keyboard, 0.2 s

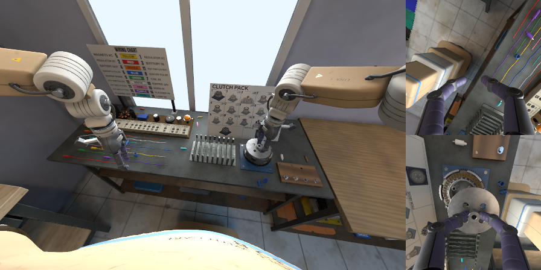R 252 484 351, -1 100 0, -10 0 -100, 16, tips 0 -15 145, 0 18 146. L -278 435 245, -2 99 -11, -38 10 92, 27, tips 0 22 146, 0 -22 147. Base. Head 8 49. Camera 1436, 0 76 65, 100 0 0

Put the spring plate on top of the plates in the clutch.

R> d16 f1 w14 e1 x15
